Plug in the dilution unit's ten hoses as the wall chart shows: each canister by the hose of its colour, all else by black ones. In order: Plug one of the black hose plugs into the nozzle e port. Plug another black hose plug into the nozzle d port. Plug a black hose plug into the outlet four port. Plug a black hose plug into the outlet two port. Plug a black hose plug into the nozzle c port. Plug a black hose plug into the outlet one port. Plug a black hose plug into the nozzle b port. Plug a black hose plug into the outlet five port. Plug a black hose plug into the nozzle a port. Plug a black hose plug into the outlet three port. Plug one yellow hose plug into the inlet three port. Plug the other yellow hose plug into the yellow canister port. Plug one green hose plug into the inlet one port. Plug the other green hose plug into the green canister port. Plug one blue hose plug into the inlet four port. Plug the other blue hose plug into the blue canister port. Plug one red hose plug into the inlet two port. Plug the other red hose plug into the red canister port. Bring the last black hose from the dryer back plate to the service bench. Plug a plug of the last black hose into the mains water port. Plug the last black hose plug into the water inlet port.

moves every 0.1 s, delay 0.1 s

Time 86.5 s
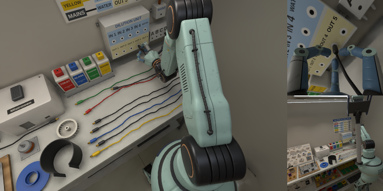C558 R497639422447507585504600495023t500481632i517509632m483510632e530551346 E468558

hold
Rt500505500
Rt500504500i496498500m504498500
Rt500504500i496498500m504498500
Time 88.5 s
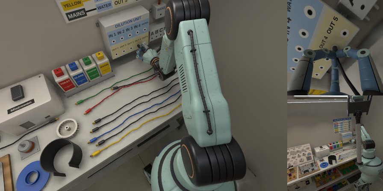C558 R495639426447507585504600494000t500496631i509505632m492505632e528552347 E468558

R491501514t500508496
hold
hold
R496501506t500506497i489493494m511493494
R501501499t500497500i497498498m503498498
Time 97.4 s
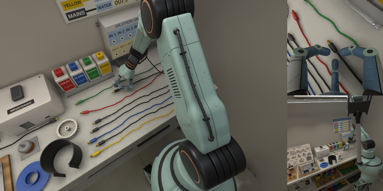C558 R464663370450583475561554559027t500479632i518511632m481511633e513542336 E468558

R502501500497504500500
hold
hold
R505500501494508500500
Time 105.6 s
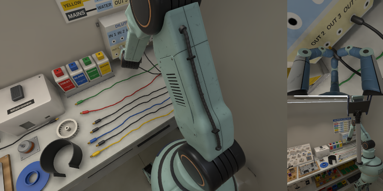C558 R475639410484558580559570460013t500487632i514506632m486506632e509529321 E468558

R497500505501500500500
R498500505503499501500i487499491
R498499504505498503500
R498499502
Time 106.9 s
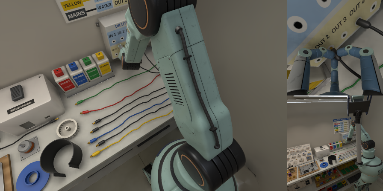C558 R473639413479552583557575467011t500490629i514505632m486506632e508531323 E468558

R496500505
R496500505i484495489
R497500504
hold
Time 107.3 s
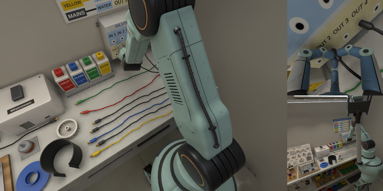C558 R472638414478549584557577470011t500491628i514505632m486507632e508532324 E468558

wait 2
Rt500501500i489497494m510495494
Rt500501500i498499499m502499499
Rt500498500i501501500m499501500
Rt500496500i503502500m497502500
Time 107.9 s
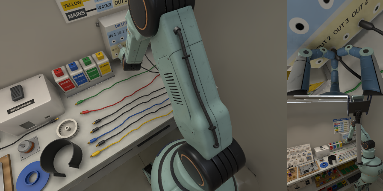C558 R472638414477549584557577470011t500491628i515505632m486507632e508532324 E468558

Rt500495500i503502500m497502500
hold
Rt500497501
hold
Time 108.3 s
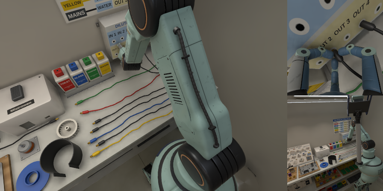C558 R472638415477549584557577470018t500487628i517507632m483509632e508532324 E468558

R501500500502499501500
R503501497507496504500t500498502
R505503494511493507500t500498502
R505503493512492508500t500497502i500501500
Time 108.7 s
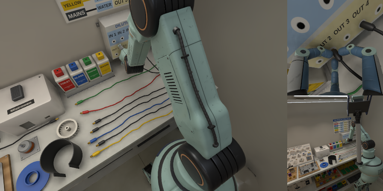C558 R472638414472542586554581478019t500485629i518507632m483509632e508533326 E468558

R505503493513492508500t500497502i499502500
R505503493513492508500t500497502m500501500
R505503494513492508500
R505503494514492508500t500498501
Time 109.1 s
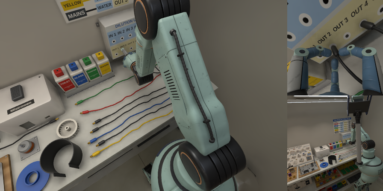C558 R474639410456519588544590503022t500482631i517509632m483509632e510543335 E468558

R504503494512493506500t500499501
R503501497506496503500t500499501i500501501
R501500499
hold
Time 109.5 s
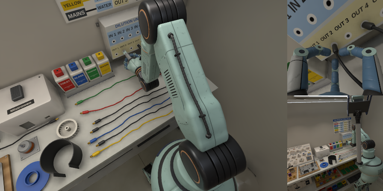C558 R475639409450507586539591515023t500481632i517509632m483510632e511549340 E468558

hold
Rt500505500i495497500m504498500
hold
Rt500505500
Rt500504500i495497499m504498500
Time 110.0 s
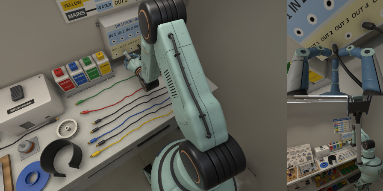C558 R475639409450507586539591515017t500484633i514508633m485509632e512549340 E468558

Rt500504500i495497499m504498500
Rt500504500m504498500
Rt500504500i496497500m504497500
R500500500t500505500i496497500m504497500
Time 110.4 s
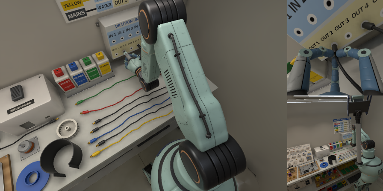C558 R475639409450507586539591515007t500489633i509506633m489506632e512549340 E468558

Rt500505500i495497500m504497500
Rt500505500i494497499m505498499
Rt500506499i499500498m501500499
Rt500504497i494497496m505497496
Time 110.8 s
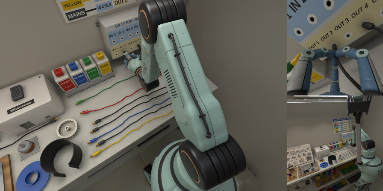C558 R476639408450507586539591515002t500493634i508504635m490505634e512549340 E468558

Rt500506495i490494492m510494493
Rt500508493i486491489m514492490
R499500502t500509493m514492490
R498500503
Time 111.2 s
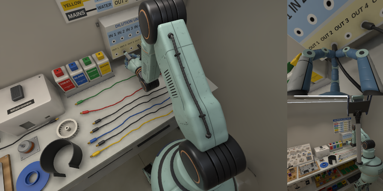C558 R475639409450507586539591515001t500494633i508505634m491505633e512549340 E468558

R497500505
R495500507
R494500509
R494500510
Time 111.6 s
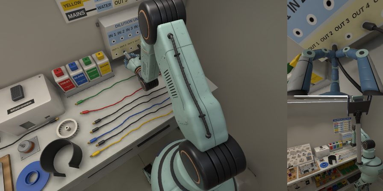C558 R474639410450507586539591515001t500494632i508505633m491505633e511550341 E468558

R493500511
R491500513
R491501514
R491500513
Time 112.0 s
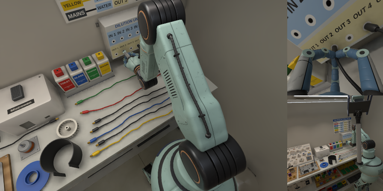C558 R473639412450507586539591515001t500494631i508505631m491505631e510550341 E468558

R490501514t500508496
R490501514i487492493
hold
Rm512492494
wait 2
R496501506t500507498i488492495m511493495
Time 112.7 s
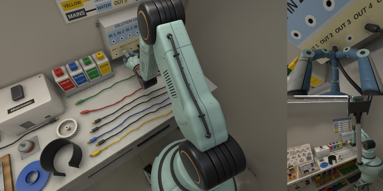C558 R473639413450507586539591515001t500494630i508505630m491506630e510550341 E468558

R500500499t500499500i495497498m504497498
R501500498t500490501i506503500m495503500
R501500498t500485501i510506500m491506501
R501500497t500485501i512507501m490506501
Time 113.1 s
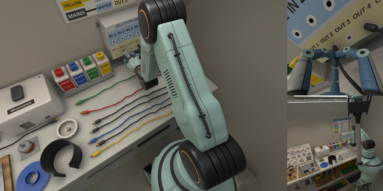C558 R474639410450507586539591515003t500492631i508505631m490505631e511549340 E468558

R502500496t500492501
R503498495i503502501m497502501
R503495493
R504488487t500501500
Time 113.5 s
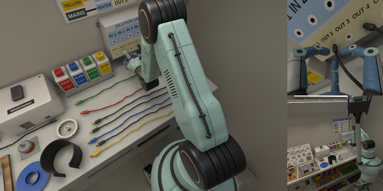C558 R475639409450507586539591515028t500478632i519511632m481511632e512549340 E468558

R507482481
R517483480500504495500m500499500
R526489482500509488500
R529495488499514483500
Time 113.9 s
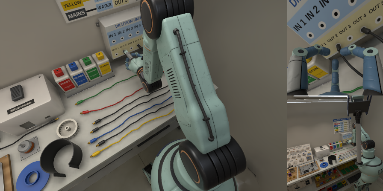C558 R480632402452508587542590514027t500479632i519511633m481511633e513541335 E468558

R530501494498516480500
R531506498497518478500
R532508500496519478500
R532508500494519480500
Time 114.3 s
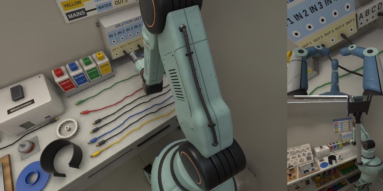C558 R494632398477521595567574500027t500479632i519511633m481510633e512533328 E468558

R534509500491519481500
R536509501490520483500
R538509501488522485500
R538509501486522488500
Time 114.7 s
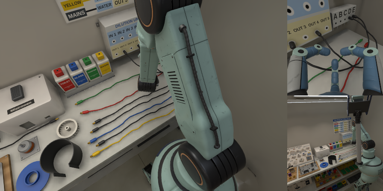C558 R510636399512533594581551472027t500479632i519511633m481510633e511531324 E468558

R539510501484523492500
R540510501483523497500
R541510501483523501500
R541509502484523506500
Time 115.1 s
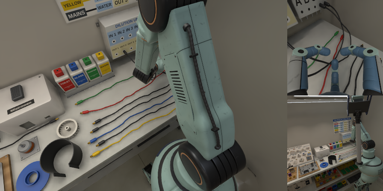C558 R528641398545549575571531437027t500479632i519511633m481510633e513529324 E468558

R541509502486522510500
R542510502487521514500
R542510502489519517500
R541513502492518519500
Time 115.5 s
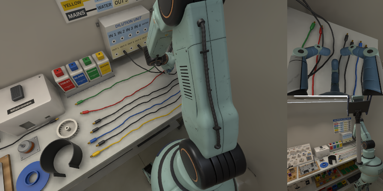C558 R548646398556570544542521412027t500479632i519511633m481510633e523528326 E468558

R539517502494516519500
R532521503496513518500
R523523503498509515500
R514521503499506509500
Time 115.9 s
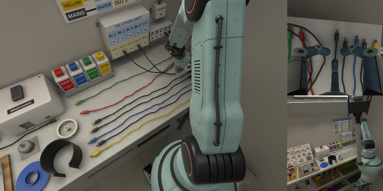C558 R564654399541588524514520403027t500479632i519511633m481510633e537530331 E468558

R507517502500502504500
R502511500
hold
hold
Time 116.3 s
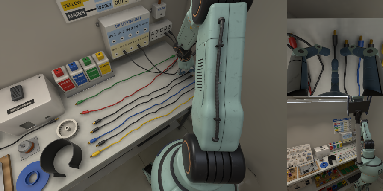C558 R568662399534591522507520402027t500479632i519511633m481510633e541534335 E468558

hold
R510501503
R520502506
R526503507
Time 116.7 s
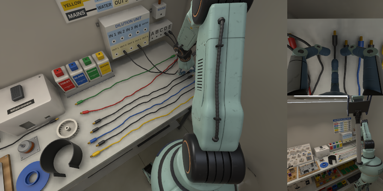C558 R569662400535591522508520402027t500479632i519511633m481510633e542535336 E468558

R529505508
R523509507
R513512504
R506512502500500500500
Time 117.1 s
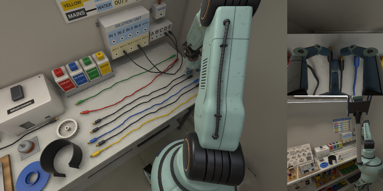C558 R580665403534591522508520402027t500479632i519511633m481510633e548538338 E468558

R501511500
R499506502
R497502505
R494501509
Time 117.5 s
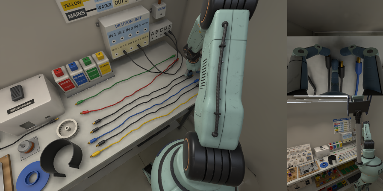C558 R582669404534591521508520402027t500479632i519511633m482511633e550541340 E468558

R492501513
R491501514
R492500514m499500500
R495498508
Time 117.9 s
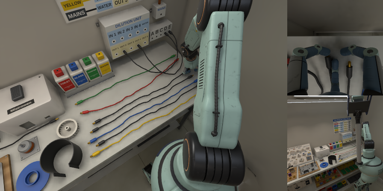C558 R579669409534592521508520402026t500479632i519511633m483510632e548544342 E468558

R499495502m498501500
R499489498501502500500m499500500
R497486496503505499500
R494490495505509499500
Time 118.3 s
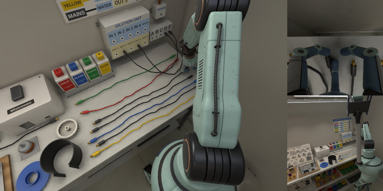C558 R577667410534591521506521402027t500479632i519511633m481511632e547543342 E468558

R493496495507513499500
R492499495508515499500
R491500496509515500500
R491500496509515500500
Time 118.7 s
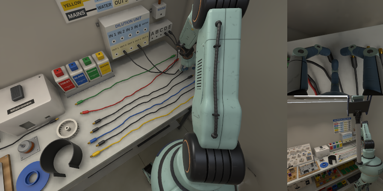C558 R575664408540589524490530405027t500479632i519511633m481511632e543540340 E468558

R491500495509514500500
R492500495511514501500
R492500495511513502500
R492501495511513502500
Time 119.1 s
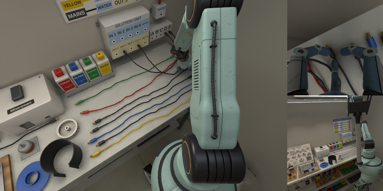C558 R571664406545585528469544416027t500479632i519511633m481511632e540539339 E468558

R491501495512513503500
R491501495512513504500
R492500495512513504500
R492500496512513505500
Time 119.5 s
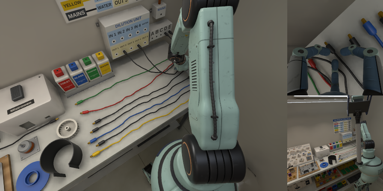C558 R567664404547582534452556432027t500479632i519511633m481511632e537538338 E468558

R492500496511511505500
R495500497507507503500
hold
hold
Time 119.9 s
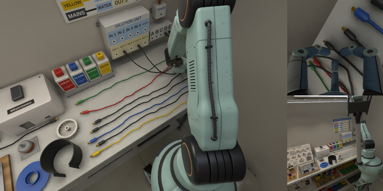C558 R564664403547579539439561449027t500479632i519511633m481511632e534537338 E468558

hold
R502500504495490498500
R503499509490481497500
R504499511487478496500
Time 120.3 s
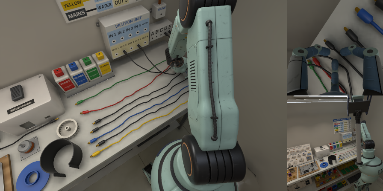C558 R565664405544581539449559437027t500479632i519511633m481511632e536537337 E468558

R504499510487477496500
R504499510488477496500
R503498511488477496500
R503499511487477496500
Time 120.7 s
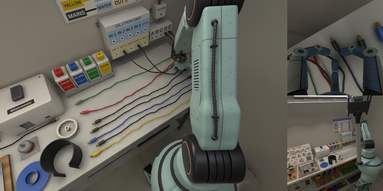C558 R566663409537585537474548416027t500479632i519511633m481511632e539537338 E468558

R504499511487477495500
R503499511487477495500
R503500510488477496500
R503504510489480497500
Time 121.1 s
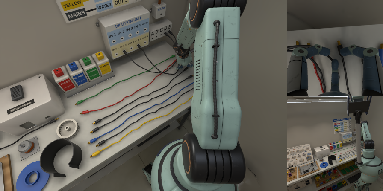C558 R567663413531589532508531405027t500479632i519511633m481511632e542539339 E468558

R503508508491485497500
R502511505495491498500
R501512502
R499508502
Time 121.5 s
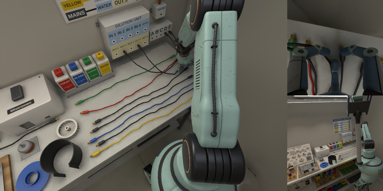C558 R568667416529592528527520406027t500479632i519511633m481511632e544543342 E468558

R496503503
R492500507
R490500511
R489500512
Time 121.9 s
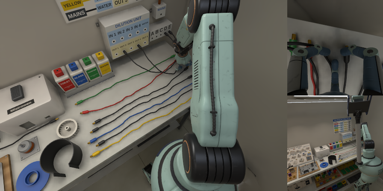C558 R566668418529592528527520406027t500479632i519511633m481511632e543545344 E468558

R490500511
R494498506m501500500
R498494501
R501489497501501500500
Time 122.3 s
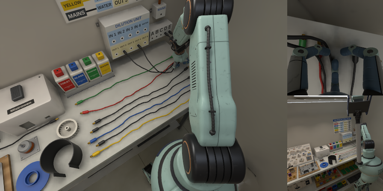C558 R562668422529592528527520406027t500479632i519511633m481511632e541547345 E468558

R502487494502504500500
R501490492504509500500
R500495492506514499500
R500499492507516499500
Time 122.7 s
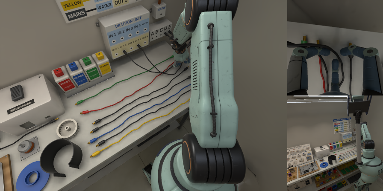C558 R563663419532590529518525405027t500479632i519511633m482511632e540543342 E468558

R500500491508516500500
R500500490508515501500
R499500490508515501500
R499500491508514501500
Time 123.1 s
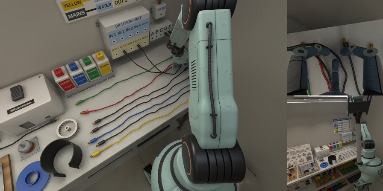C558 R563663415538587532495536407027t500479632i519511633m482511632e538541341 E468558

R500500491509514502500
R500500491510514503500
R500501490510514503500
R500501490510513503500
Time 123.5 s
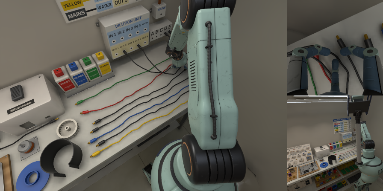C558 R563663411543583536472550418027t500479632i519511633m482511632e536539339 E468558

R500500490510513504500
R500500491510513505500
R500500491511513506500
R500501490511513506500
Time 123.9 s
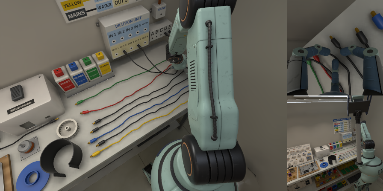C558 R563663407544580539456558431027t500479632i519511633m482511632e535538338 E468558

R500501491510512506500
R500500495506507504500
hold
hold
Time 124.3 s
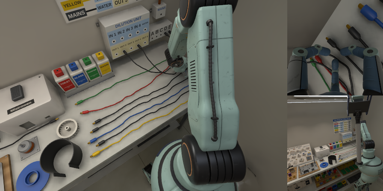C558 R563663404544579543443562445027t500479632i519511633m482511632e535537337 E468558

hold
R505500500494491498500
R510501500489482496500
R512500501488480495500
R511500501488480495500
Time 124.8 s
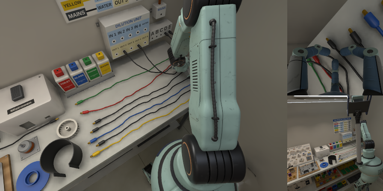C558 R565663404541581542454558433027t500479632i519511633m482511632e538536337 E468558

R510500501487479496500
R511500501487479495500
R511500501488479495500
R511500501487479495500
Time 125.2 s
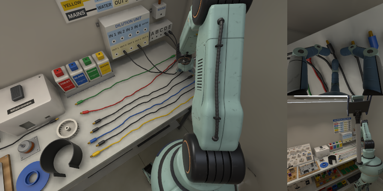C558 R570663405535586538482546413027t500479632i519511633m482511632e542535336 E468558

R512500501487479495500
R511502501487479495500
R510505501490482496500
R508510501492486497500
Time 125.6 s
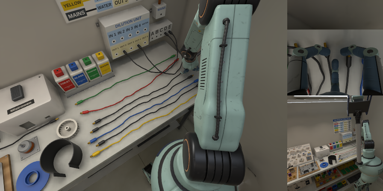C558 R575664405531590531513528405027t500479632i519511633m482511632e547536337 E468558

R505512500495493498500
R502511500
R501507498
R503503496
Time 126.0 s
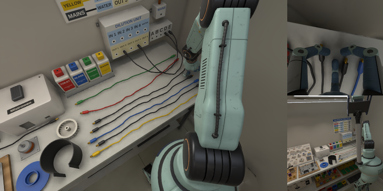C558 R577668405530591527526520406027t500479632i519511633m482511632e548540339 E468558

R506500493
R508500491m499501501
R509500491
R509500491
